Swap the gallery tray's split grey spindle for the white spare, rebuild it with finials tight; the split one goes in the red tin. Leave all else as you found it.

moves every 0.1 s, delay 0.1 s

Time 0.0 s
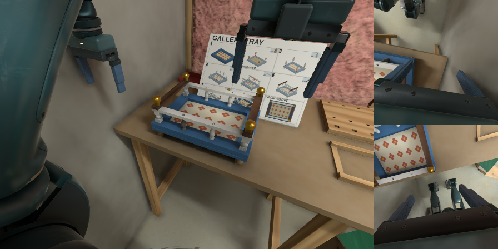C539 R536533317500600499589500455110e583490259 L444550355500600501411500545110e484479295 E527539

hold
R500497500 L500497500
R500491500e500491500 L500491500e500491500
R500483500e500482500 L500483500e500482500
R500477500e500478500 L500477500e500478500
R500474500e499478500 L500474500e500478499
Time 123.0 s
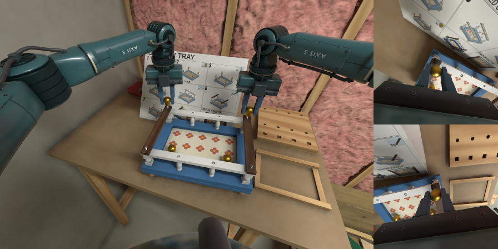C541 R550582357501600499598499480025e591525294 L483580372501600501600499504025e431533317 E507541

R500504500 L500505501
R500504500 L500504500
R500504500 L500504500
R500503500 L500503500
hold
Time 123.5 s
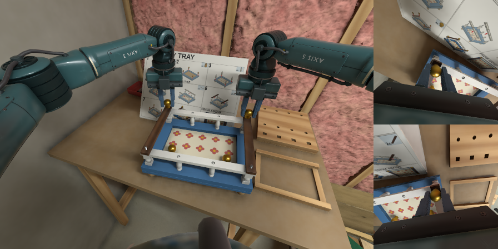C541 R550584357500600499598499480025e591526294 L484582373501600501600499504025e431534317 E507541

R500500500 L500500500
L500500500500500500500
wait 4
R500500500500523500500 L499500500500522500500
R500501500500546500500 L499500500501545500500
R500501500500553500500 L499500500501553501500
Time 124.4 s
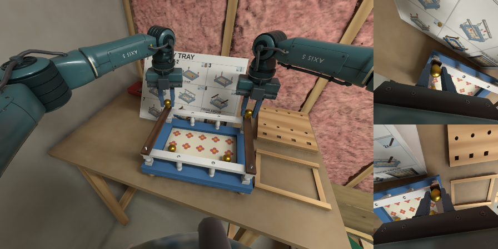C541 R550584357500600499594499466025e591526294 L484582372502600501599498490025e431534317 E507541

R500501500500553500500 L499500501500554501500
R501501500500553500500 L499500501500554501500
R501501500500554500500 L499500501501554501500
R500501500500554500500e500493498 L499500501501554501500
R500501500500554500500 L500500501501553500500
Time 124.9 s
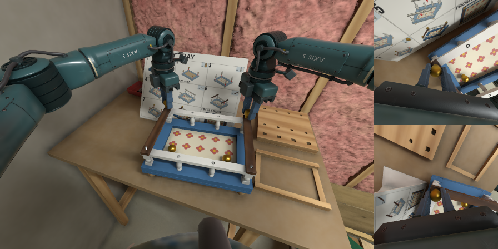C541 R550584357500600499510499401025e591524294 L483582372501600501534500406025e431534317 E507541

R500501500500553500500 L500500501501553500500
R500501500500553500500 L500500501501553500500
R500501500500554500500 L501500501501553500500
R500501500500553499500 L501500501501553500500
R500501500500554499500 L501500501501554501500
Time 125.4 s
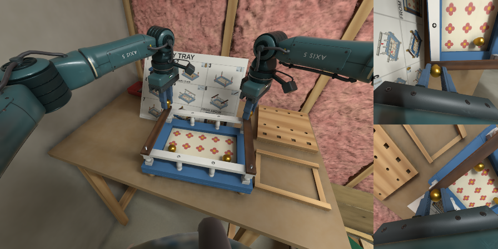C541 R550584357500600499427499432025e591523294 L483582373502600501446502416025e431534317 E507541

R500501500500553500500 L501500501501554500500
R500501500500553500500e498493499 L501500501500554500500
R500501500500553500500 L501500501500553500500
R500501500500554500500 L501500500500554500500
R500501500499548499510 L501500500501546500510
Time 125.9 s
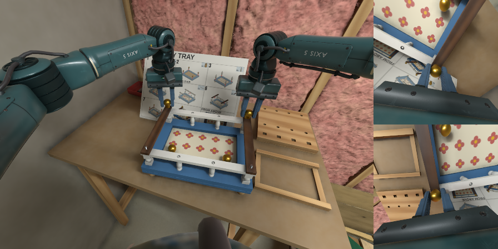C541 R550584357500600500407500537025e590519293 L483582373501600501401501513025e432535317 E507541

R500501500499515499507 L500500500500506500507
R500500500500479500500 L499500500500464500500
R500500500500464500500 L500500499500445500500
R500500500500461500500 L500500499500441500500
R500499501501460500500 L500501500500441499500
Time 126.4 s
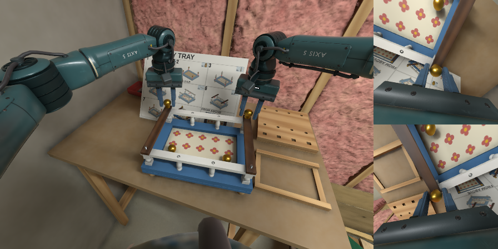C541 R550584357500600499407501536032e590520294 L484582373501600502400501492032e431535317 E507541

R500500501500461500500 L500501500500441499500
R500500500500462500500e500500500 L500500500499441499500
R500500500500462500500 L500500500499442500500
R500499500500461500500 L500500500500442500500
R500501500500461500500 L500500500500441500500
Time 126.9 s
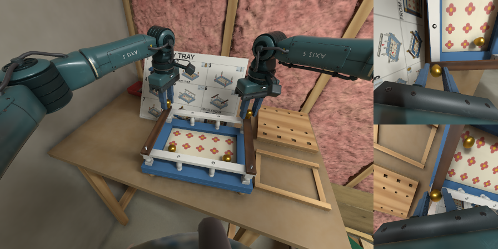C541 R550584357500600500407500463032e590521294 L484582373501600501464502407032e431535317 E507541

R500500500500462500500 L499500500500441499500
R500500500500462500500 L500500500500441499500
R501500500500461500500 L500500500500441500500
R500500500500461500500 L500500500499441500500
R500500500500461500500 L500500500500442499500
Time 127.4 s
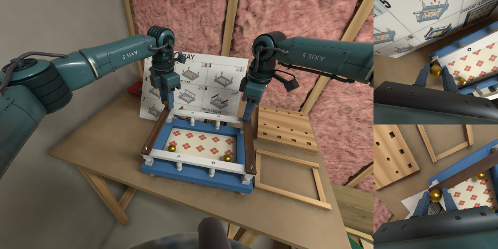C541 R550584357501600500464500407032e591524294 L483582373501600502577500436032e431535317 E507541

R500500500500461500500 L500500500500442499500
R500500500500462500500 L500500500500441500500e502496501
R500500500500469500488 L501500500499449500488
R500500500500503500500e500497499 L500500500500491500500
R500500500500539500500e499493499 L500500500500535500500
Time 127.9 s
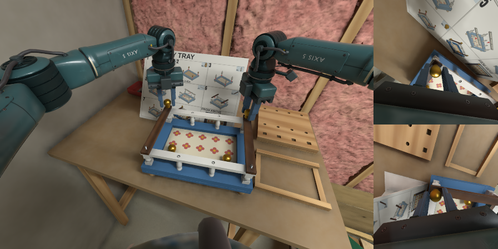C541 R550584357500600500525500403029e591525294 L484582373501600501597498526026e431534317 E507541

R500500500500555500500 L500500500500555500500
R500500500500558500500 L500500500500559500493
R500500500500559500493 L499500500501559501504
R500500500500559500504 L499500500501558501500
R500500500500558500500 L499500501501558501500
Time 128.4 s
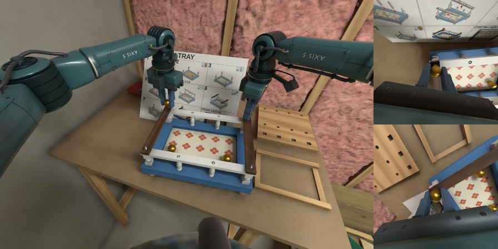C541 R550584357500600500428500430026e591523294 L484582373502600501572500431025e431534317 E507541

R500500500500558500500e498492499 L500500501500558500500
R500500500500559500500 L500500501500559500500
R500501500500558500500 L500500500501559501500
R500501500500558500500 L500500500501559501500
R500500500500558500500 L500500501501558500500
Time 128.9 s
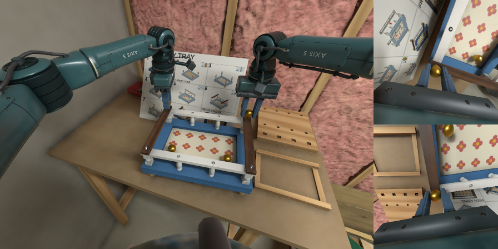C541 R550584357500600500403500523026e590520294 L484582373501600501480501402025e431534317 E507541

R500500500500558500500 L500500501501558500500
R500501500499559500500 L500500500501558500500
R500501500499559500500e495492500 L500500500500558500500
R500500500500558500500 L500500501500558500500
R500501500500558500500 L500500500500559500500
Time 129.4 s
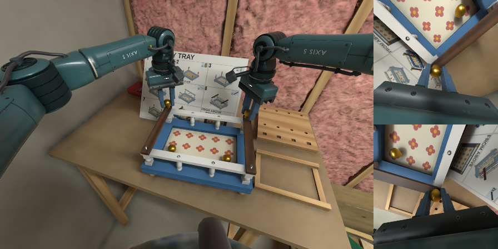C541 R550584357500600500489500599026e588516293 L483582373502600501401502485025e431535317 E507541

R500501500499554500500 L500500500501555501500
R500501500499533500500 L500500500501533501500
R500500499500512500500 L500500500500511500500
L500500500500502500500
hold
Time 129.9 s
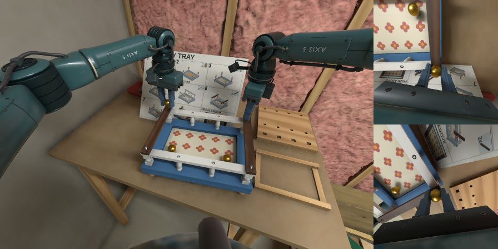C541 R550584357500600500550500586026e587514293 L483582373502600502412501547025e431535317 E507541

R500501500499496500510 L500500500500496500510
R500501500499475500507 L500500500500475500507
R500500500500453500500 L500500500500453500500
R500500500500445500500 L500500500499443500500
R500500500500443500500 L500500500499441500500
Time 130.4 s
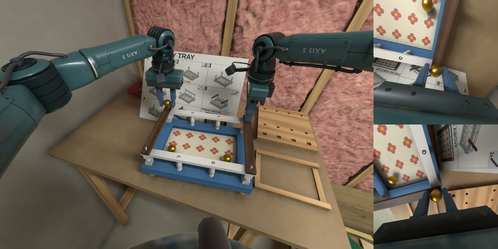C541 R550585357500600500516500599033e588516293 L483582373502600502401501512032e431535317 E507541

R500500500501442500500 L500500500500441499500
R500500500501442500500 L500500500500442499500
R500499500500442500500e501503500 L500500500500442500500
R500500501500443500500 L500501500500441500500
R500500501500443500500 L500500500500441500500
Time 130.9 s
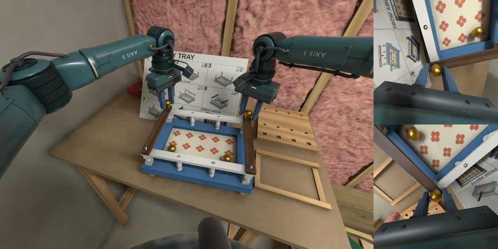C541 R550584357500600500413500549033e590520294 L483582373501600502456502410032e431535317 E507541

R500500500500442500500 L500500500500442499500
R501500500501442500500 L500500500500441499500
R500500500500443500500 L500500500499441499500
R500500500500442500500 L500500500499441500500
R500500500500442500500e501503500 L500500500500442500500
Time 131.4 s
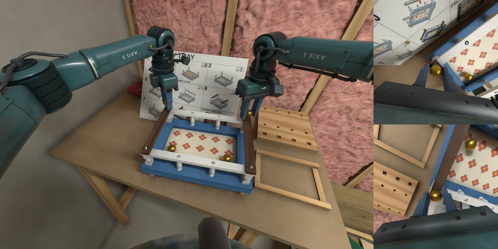C541 R550584357500600499411500454033e591523294 L483582373502600501553500415032e431535317 E507541

R501500500500442500500 L500500500500441500500
R500500500500443500500 L500500500500441499500
R500501500500443500500 L500500500500442499500e500497501
R500500500500443500500 L500500500500442500500
R500500500500442500500 L500500500499441500500
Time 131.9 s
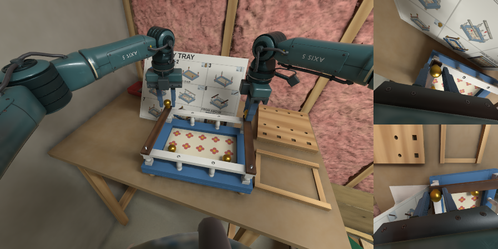C541 R550585357500600499512499401033e591525294 L483582373502600502598498522032e431535317 E507541

R500500500500451500488 L500500500499450500488
R500500500500491500500 L500500500500490500500
R500500500500535500500e499494499 L500500500501535500500
R500500500500555500500 L500500500500555500500
R500500500500558500500 L500500500500558500500
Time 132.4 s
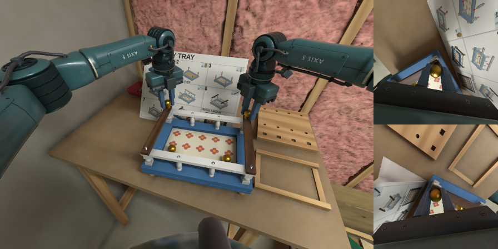C541 R550585357500600499537499407026e591525294 L483583373501600502588498547025e431535317 E507541

R500500500500558500493 L500500500500558500493
R500500500500559500504 L500500500501559501504
R500500500500559500500 L500500500501559501500
R500500500500559500500 L500500500500559501500
R500500500500558500500e498492499 L499500501500558501500
